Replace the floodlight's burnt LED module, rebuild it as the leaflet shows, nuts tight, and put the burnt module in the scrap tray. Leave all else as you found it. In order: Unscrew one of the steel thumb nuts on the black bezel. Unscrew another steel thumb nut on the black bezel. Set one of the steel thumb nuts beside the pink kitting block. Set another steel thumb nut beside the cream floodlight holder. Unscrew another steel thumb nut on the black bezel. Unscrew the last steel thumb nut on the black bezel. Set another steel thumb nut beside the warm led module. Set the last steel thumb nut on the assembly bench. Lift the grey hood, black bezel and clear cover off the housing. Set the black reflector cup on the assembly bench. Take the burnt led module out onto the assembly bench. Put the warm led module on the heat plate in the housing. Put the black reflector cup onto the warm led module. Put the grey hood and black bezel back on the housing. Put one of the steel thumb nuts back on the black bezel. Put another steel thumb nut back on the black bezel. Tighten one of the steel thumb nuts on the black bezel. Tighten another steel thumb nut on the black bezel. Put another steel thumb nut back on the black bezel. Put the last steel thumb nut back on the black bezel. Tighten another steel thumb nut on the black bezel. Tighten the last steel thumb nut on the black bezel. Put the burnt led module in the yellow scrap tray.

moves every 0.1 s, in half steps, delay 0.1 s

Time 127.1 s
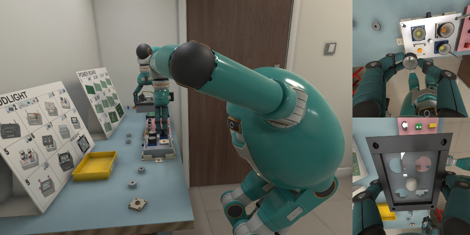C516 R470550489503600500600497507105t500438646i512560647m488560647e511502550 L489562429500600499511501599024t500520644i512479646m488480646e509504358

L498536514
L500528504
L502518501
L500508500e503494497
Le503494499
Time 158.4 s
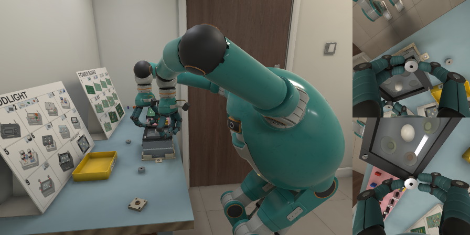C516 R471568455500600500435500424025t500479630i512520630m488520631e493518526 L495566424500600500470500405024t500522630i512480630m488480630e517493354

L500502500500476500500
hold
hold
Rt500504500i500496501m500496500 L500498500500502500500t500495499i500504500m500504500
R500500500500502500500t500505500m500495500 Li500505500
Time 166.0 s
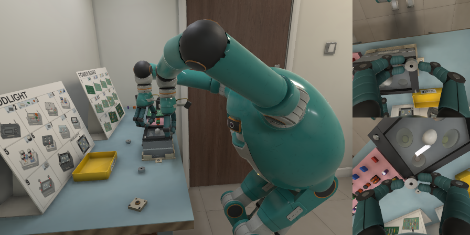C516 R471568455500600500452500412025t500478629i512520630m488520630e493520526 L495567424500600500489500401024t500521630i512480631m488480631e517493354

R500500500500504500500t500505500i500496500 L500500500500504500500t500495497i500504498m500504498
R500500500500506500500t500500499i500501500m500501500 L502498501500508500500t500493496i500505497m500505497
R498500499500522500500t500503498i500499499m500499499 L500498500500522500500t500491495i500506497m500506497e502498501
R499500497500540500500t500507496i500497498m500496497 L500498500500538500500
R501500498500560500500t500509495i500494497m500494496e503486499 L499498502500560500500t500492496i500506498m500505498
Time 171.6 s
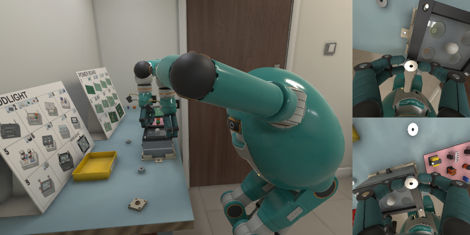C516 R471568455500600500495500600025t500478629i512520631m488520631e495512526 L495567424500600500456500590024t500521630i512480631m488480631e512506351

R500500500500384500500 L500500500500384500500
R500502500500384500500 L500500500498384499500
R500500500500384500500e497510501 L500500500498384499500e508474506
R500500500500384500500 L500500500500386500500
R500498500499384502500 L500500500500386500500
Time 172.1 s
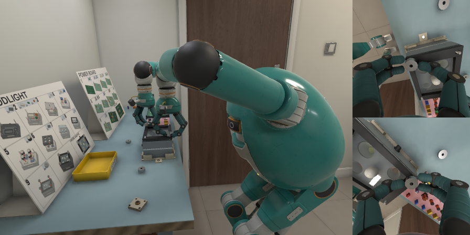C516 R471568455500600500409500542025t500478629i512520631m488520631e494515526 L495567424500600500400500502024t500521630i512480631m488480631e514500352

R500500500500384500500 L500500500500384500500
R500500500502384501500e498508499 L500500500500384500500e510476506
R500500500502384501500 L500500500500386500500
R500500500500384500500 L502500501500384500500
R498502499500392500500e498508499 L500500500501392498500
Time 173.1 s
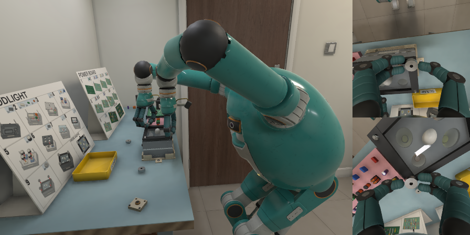C516 R471568455500600500452500413025t500478629i512520631m488520631e493519526 L495567424500600500490500401024t500521630i512480631m488480631e517493354

Rt500505500i500495500m500495500 Lm500505500
R500500500500502500500t500505500m500495500 L500500500500502500500t500500499i500505500m500505500
R500500500500504500500t500499500i500500499m500500499 L500500500500504500500t500500499i500500499m500500499
R500500500500506500500t500503498i500498499m500498499 L500500500500508500500t500494496i500504497m500503497
R498500499500520500500t500509494i500494496m500493496 L500500500500520500500t500488493i500508495m500507495
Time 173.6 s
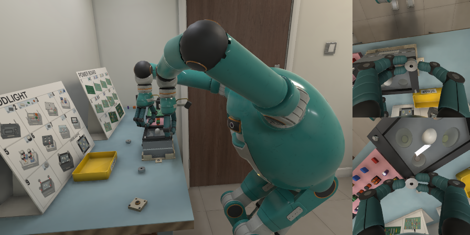C516 R471568455500600500449500414019t500480629i512516630m488517630e493519526 L495567424500600500486500401019t500520629i512484630m488484630e517493354

R500500500500540500500t500514491i500489494m500489494 L500500500500538500500t500488494
R501500498500562500500t500513492 L501500503500560500500t500491496i500507497m500506498e496506500
R501498498500580500500t500513494i500490496m500490496 L502498501500580500500t500491496i500507497m500507498
R501498498500598500500t500513494 L502498501500598500500t500490495i500508497m500508497
R500498500500608500500t500512495i500491497m500491497 L500500500500608500500t500489494i500509496m500509496
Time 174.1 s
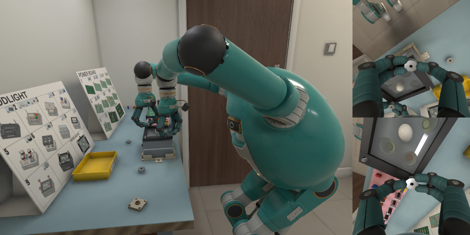C516 R471569455500600500408500461013t500484628i512514629m488514629e494518526 L495567424500600500431500428015t500518629i512486630m488485629e515497353

R500498500500612500500t500509495i500493497m500493497e504484502 L500500500500612500500t500487493i500510495m500510496e493518497
R498500499500614500500t500510495i500492497m500492497 L500500500500614500500t500486492i500510494m500511495
R500500500500614500500t500510494i500491496m500492496 L500500500499614502500t500487492
R499500502500616500500 L500500500499614502500i500510495m500510495e493516497
R499500502500614500500t500509495i500492496 L500500500500614500500t500488493
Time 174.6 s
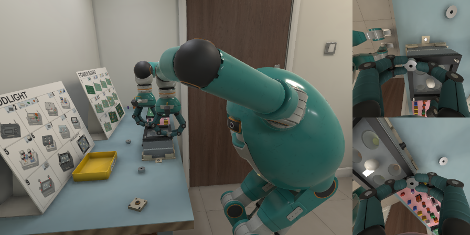C516 R471568455500600500421500561013t500483629i512514630m488514630e494515526 L495567424500600500403500525014t500517629i512486630m488485629e513502352

R499500502500614500500e506482502 L500500500500614500500
R499500502498614499500m500493497 L501500498502614501500
R501500503500614500500i500493497 L501500498501612503500e498512495
R501500503500616500500 L500500500501614503500
R501500503500614500500t500509496m500494497 L500500500502614501500i500508496m500509496
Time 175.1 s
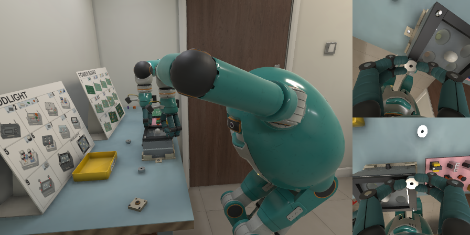C516 R471568455500600500516500599014t500483629i512514630m488514630e495511525 L495567424500600500475500597014t500517629i512486630m488485629e511507351

R501500503500614500500 L500500500502612501500t500489494
R501500503498614499500e506480500 L500500500501614503500e496514498
R502500501498614499500 L498500499501614503500
R502500501500614500500 L498500499500614500500
R502500501501614498500 L500500500500614500500e496514500
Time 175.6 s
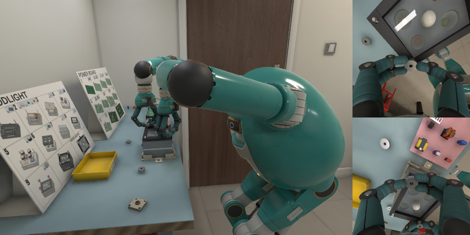C516 R471568455500600500594500534014t500483629i512513630m488514630e497507525 L495567424500600499572500569014t500517629i512486630m488485629e510512351

R502500501498616499500t500508495i500494497 L500500500502614501500
R503500499498614499500 L499500502502614501500
R503500499500614500500i500495497e509476495 L499500502502614501500t500490494m500507496
R503500499501616498500 L499500502501614498500e496514498
R501500498500612500500 L498500504501612498500
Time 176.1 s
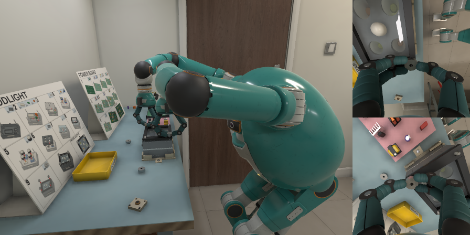C516 R471569455500600500575500433014t500483629i512512629m488514630e499502525 L495567423500600500596500471014t500517629i512485630m488487629e509517351

R502500496500594500500 L500500504500596500500t500490495
R502498496498572499500 L500500504502574501500
R500498496498542499500t500511495i500496498m500490496 L502498505503542499500
Lt500488494i500512494m500504498
hold
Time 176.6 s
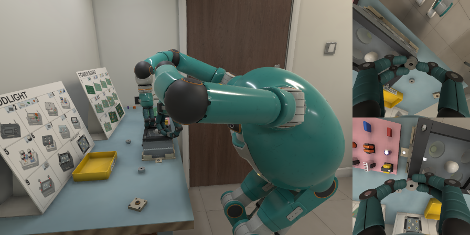C516 R471569455500600500529500404012t500483629i512509629m488516630e499499524 L494567423500600500566500425013t500517629i512484630m488489628e508520350

Lt500489495m500503499
R496498498500502500500t500508496i500500499m500491497 L504500506500504500500t500490495i500512495
R497498497500516500500 L504500506500516500500t500491495i500511495m500502499
R495498496500530500500t500507497i500501500 L504500506500530500500t500491496i500510496e499496502
R495498496500536500500m500491497 L504500506500536500500t500492496i500509496m500501500
R494498498499536502500t500506497m500491497 L505498504500536500500m500499500
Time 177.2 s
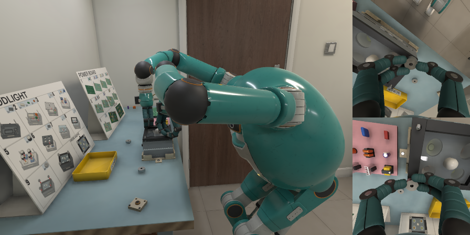C516 R472569455501600500515500401012t500483629i512509629m488517631e500499524 L494567423499600500555500416012t500516629i512484631m488491628e508520350

R494500498500524500500i500501500 L505500504501524498500t500493497m500498501
Ri500502501 Lt500494497
Rt500506497m500491496
Rm500490496
Rt500505498m500492497 Lt500495498i500508497
Rt500502499i500501500m500497499 Lt500498499i500503499m500499500
Rt500499500m500501500 Lt500501500i500499500
Rt500498500i500503500m500502500 Lt500502500i500498500m500498500
Rt500497500i500504500m500503500 Lt500503500i500497500m500496500
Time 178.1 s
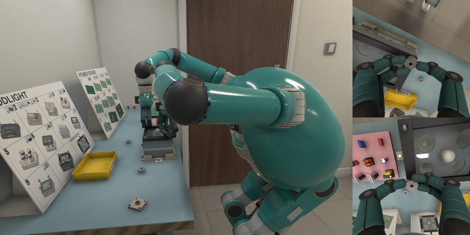C516 R472569455501600500502500400015t500481630i512509629m488518632e500498524 L494567423500600500543500410015t500518630i512481632m488490629e508520350

Rt500496500i500506501m500504500 Lt500504499i500496499m500495500
R494498500t500491501i500517502m500508500 Lt500508500i500492499m500485501
Rt500495499i500520502m500508499 Lt500506500i500496499m500483502
Ri500521502 Lm500483502
Rt500500499i500506501m500500499 Lm500495501
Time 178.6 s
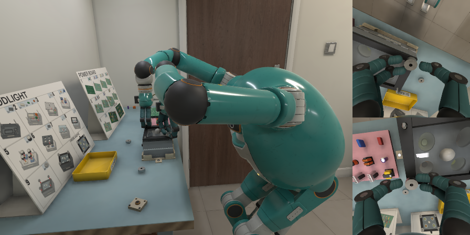C516 R471568455500600500501500400034t500474630i512524630m488526631e500498523 L494567424500600500543500410032t500525630i512475631m488476630e508520351

Ri500499501m500498500 Lm500501501
Rm500497500
R500498500500496500500i500497500 L500498500500496500500
R497492501500480500500 L500486500500482500500
R495484502500458500500 L498472499500460500500
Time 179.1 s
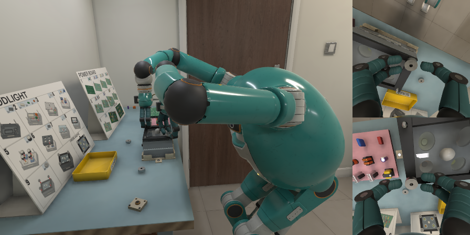C516 R471568455500600500504500400034t500474629i512525631m488525630e500498524 L495567424500600500545500411034t500526630i512475631m488475631e508519351

R483482504500432500500 L490458492500434500500
R472482506502412501500e496508498 L483450484498414499500e513460495
R464488509502402501500e493512497 L473454472498404499500e520462489
R461494510499398502500e490520498 L462464461500398500500e521472480
R459502509500398500500e488526497 L456482454500394500500e521486476
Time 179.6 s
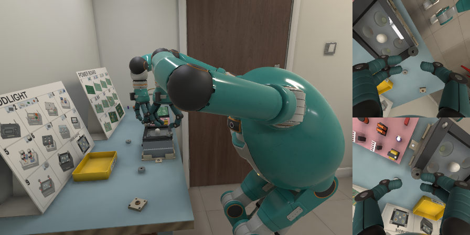C516 R464564457500600500570500429034t500474629i512525631m488525630e498502523 L490555419500600500593500463034t500526630i512475631m488475631e512511348

R458504509500398500500e488524493 L453496451500394500500e519490480
R459508509500396500500e489524491 L451508450498396499500e515498480
R462512508499396502500 L452518452500396500500e512504481
R464518509501398503500 L457532457500396500500e513506479
R467522508501398503500 L463544463499396502500
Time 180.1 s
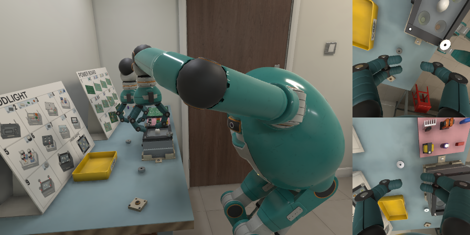C516 R453566459500600500598500517034t500474629i512525631m488525630e495509521 L477557406500600500582499558034t500526630i512475631m488475631e516511342

R472528506499398502500 L473554472497396501500
R476534505500398500500 L479560478498398499500
R482536506502402501500 L486560486500402500500
R490534503499410502500 L493558491500412500500e500512496
R496528500499428502500 L498546495500432500500
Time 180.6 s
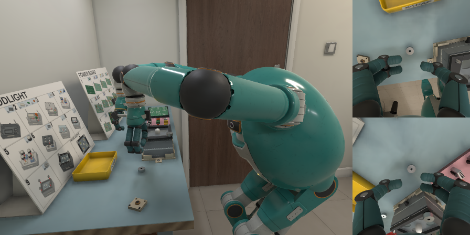C516 R447575461500600500545500589034t500474629i512525631m488525630e493517520 L471572400501600500501500600034t500526630i512475631m488475631e516516340

R497520501500450500500 L498528499499454502500
R500510500500476500500 L500514500499476502500
R500504500500492500500
hold
hold
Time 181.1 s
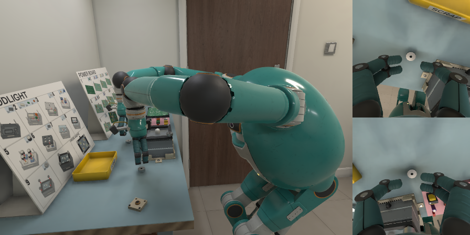C516 R447578461500600500515500599034t500474629i512525631m488525630e492519520 L471577399500600500472500596034t500526630i512475631m488475631e516516340

R502516501 L502516501
R502536501 L502534501
R502548501 L500546500501500498500
R502548501 L500546500
R502536501 L500536500
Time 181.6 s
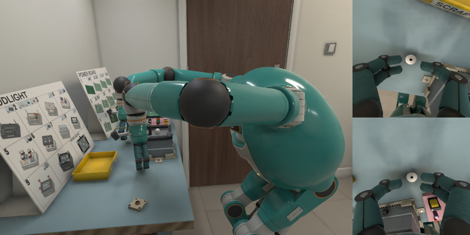C516 R447586461500600500515500599034t500474629i512525631m488525630e492523521 L471585399501600500472500596034t500526630i512475631m488475631e515521340

R500524500e500502500 L499522502
Re499500497 L502510501
hold
L500502500
hold
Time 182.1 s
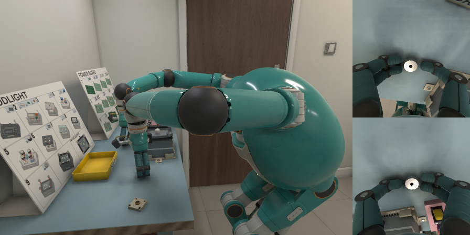C516 R447590461500600500515500599034t500474629i512525630m488524630e491524521 L471589399501600500472500596033t500526630i512475630m488475631e515522340

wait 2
Rt500507500i500492500m500495500 Lt500495500i500508500m500505500
Rt500510500i500490500 Li500510500
Ri500495500m500495500 Li500505500
Rt500501500i500495500m500495500 Lt500497500i500505500m500505500
Rt500495500i500499500m500495500 Lm500505500
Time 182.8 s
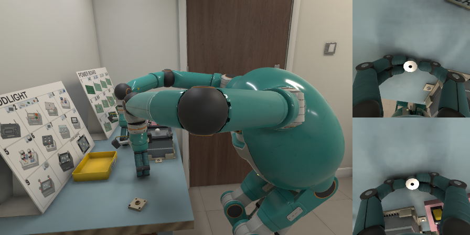C516 R447590461500600500515500599019t500482630i512518631m488519630e491524521 L471589399501600500472500596022t500521629i512483630m488481630e515522340

Rt500497499i500498499m500499499 Lt500498500
Rt500502498i500496498m500498499 Lt500497500
Rt500509496i500492497m500495497 Lt500498500i500500501m500500501
Rt500510496i500492497m500494497 Lt500497498i500503499m500502499
Rm500494498 Lt500494496i500506497m500505497
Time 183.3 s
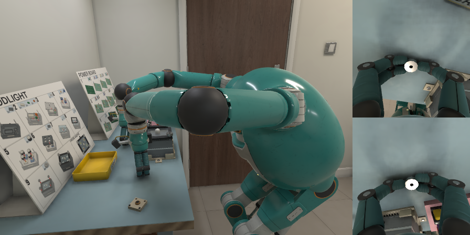C516 R447590461500600500515500599016t500482628i512515630m488516629e491524521 L471589399501600500472500596017t500519629i512485631m488484631e515522340

Ri500492497m500494498 Lt500492495i500508496m500508496
Rt500508497m500493498 Lm500507497
L500498500t500493497i500507497
R500496500 L500494500t500493498
R500490500500498500500 L500490500500496500500t500494498i500506498m500505498
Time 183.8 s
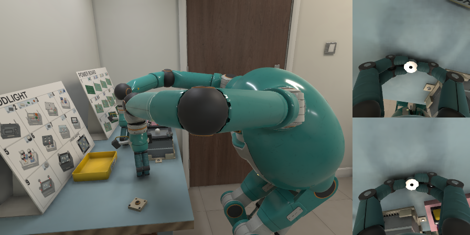C516 R447590461500600500515500599014t500483629i512513630m488515630e491524521 L471589399501600500472500596014t500517628i512486629m488486629e515522339

R500482500500492500500t500506498i500495498m500495498 L500486500500490500500e501486503
R500476500500480500500t500505498m500496498 L500480500500480500500t500496498i500505499m500504499
R503468499500466500500t500504498i500496498 L500476500500466500500t500497499i500504499m500503500
R507458499500450500500t500503498m500497498 L499474502500450500500m500502499
R510448497500436500500i500497499m500498499 L498468504500434500500t500498499i500503498m500502499
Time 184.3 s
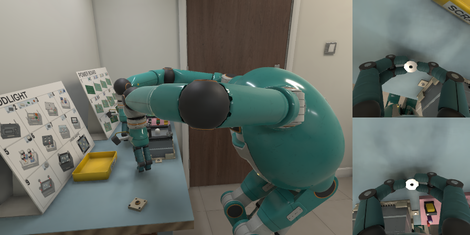C516 R448582461500600500489500599015t500482629i512514630m488515630e492521521 L471583399500600500448500585015t500518629i512486631m488486631e515519340

R516440498500422500500 L500460504500420500500t500499500i500502499m500501499
R527432498500408500500 L501456507498410499500e503468508
R538432498500400500500m500497499 L500454511498402499500t500499500
R549436496500396500500e511470515 L500454515500400500500i500501499m500501500
R559446494500396500500e512472518 L501456520500400500500
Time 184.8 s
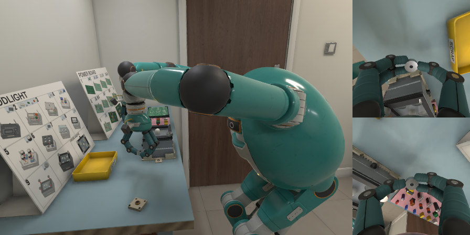C516 R456565460500600500417500556016t500482629i512514631m488516630e494513524 L471572402500600500401500517016t500519630i512486631m488486630e516511342

R566454492500396500500 L501458524500400500500
R574464494502394501500 L501462529498398499500t500498499i500502499
R578472493502392501500 L501464535501398498500
R578482493501396498500 L501470539500400500500e493468532
R578490493501400498500 L502478542500400500500m500502499
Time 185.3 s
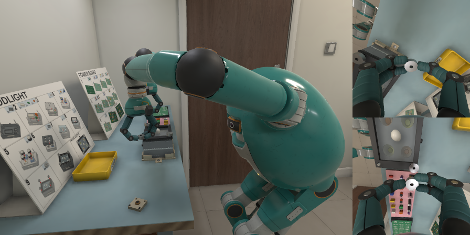C516 R476556458499600500408499462016t500482629i512514631m488516630e496511529 L472562410500600500429500430016t500519630i512486630m488485631e514504349

R574498494501406498500e503498508 L502484542500404500500i500503499
R566504492501414498500 L503488540501412498500t500497499
R551510493501428498500 L501492535500426500500
R534518497501444498500 L502496527500442500500i500502499
R520518498501460498500 L501500520500458500500t500498499
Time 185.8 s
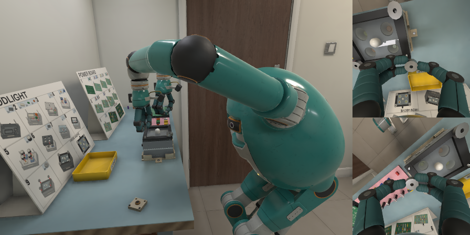C516 R492557456500600500458500409016t500482629i512514631m488516630e496513530 L472559420500600500495500400015t500519630i512486630m488486631e512499357

R512514498500476500500 L501498513500472500500
R504508500500488500500 L501500507500486500500m500501499
L501500503500494500500
hold
hold
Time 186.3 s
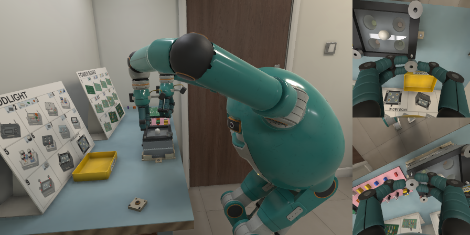C516 R493559456500600500469500405016t500482629i512514631m488516630e496514530 L472559422500600500510500400016t500519630i512486630m488486630e511498359

R500514500500490500500 L501514498500490500500
R500528500500478500500 L501528498500480500500
R502534501500474500500 L499534497500478500500
R502532501500478500500 L500530500500480500500
R502522501500488500500 L500522500500488500500
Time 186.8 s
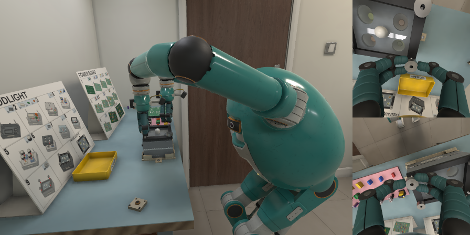C516 R494566456500600500485500401016t500482629i512514631m488516630e495519530 L472565422500600500524500403016t500519630i512486630m488486630e511500358

R500512500500500500500e501498503 L500514500500500500500
R500506500500522500500 L500506500502522501500
R501502498500548500500 L500502500502548501500m500501500
R501502498500580500500 L500502500500580500500e497510497
R501500498500604500500 L500500500500606500500
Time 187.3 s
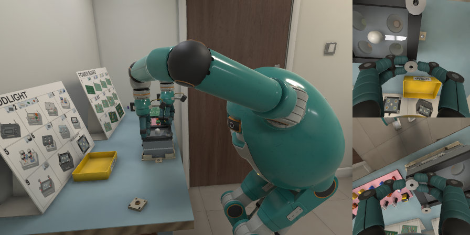C516 R494568456500600500454500411015t500482629i512513630m488516630e495517531 L472567422500600500492500400016t500519629i512486630m488486630e510502358

R499500497500616500500 L500502500500616500500t500497499i500503499m500502500
R499502497500618500500e504482500 L500502500500618500500
R499500497499618502500t500504499i500497499m500495498 L500500500500618500500m500502499e497512497
R500500500499618502500 L500500500500618500500
R500500500498620499500 L500502500500618500500
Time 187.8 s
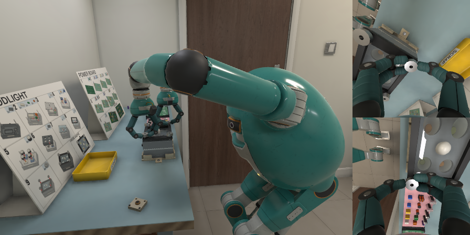C516 R493568456499600500400499500015t500482629i512513630m488516630e496513531 L472567422500600500407500462015t500519629i512486631m488486630e509507357

R500502500498618499500e507478499 L500502500500618500500t500498499m500501500
R500502500500618500500 L500500500499620502500
R500500500500620500500m500496499 L500500500501620503500
R500500500498618499500t500503499i500497499 L500502500502618501500i500502499e497514497
R500502500500618500500 L500500500500618500500
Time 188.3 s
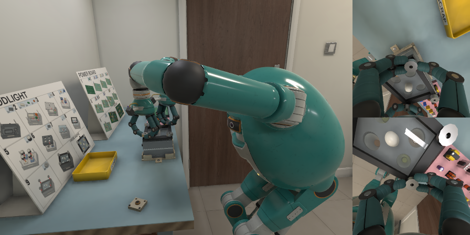C516 R493568456500600500456500590015t500482629i512513630m488516630e498508531 L472567422500600500425500566015t500519629i512486630m488486631e507511356

R502500501500618500500i500498499e508478497 L500500500500618500500
R503500499500618500500m500497499 L500500500500618500500
R503500499500618500500 L500500500500618500500e498508499
R503502499498618499500t500503499 L500502500502618501500
R503502499498618499500e510476497 L500500500502618501500
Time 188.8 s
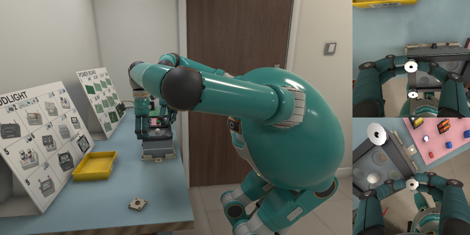C516 R493568456500600500560500580016t500482629i512514630m488516630e500503531 L472567422500600500525500597016t500519629i512486630m488486631e506515356

R503500499500618500500 L500500500500620500500
R503500499500618500500 L500502500499618502500
R502500496500618500500 L500500500502618501500
R502500496500618500500e510474491 L500500500500618500500e498508499
R502500496500618500500 L500500500500618500500
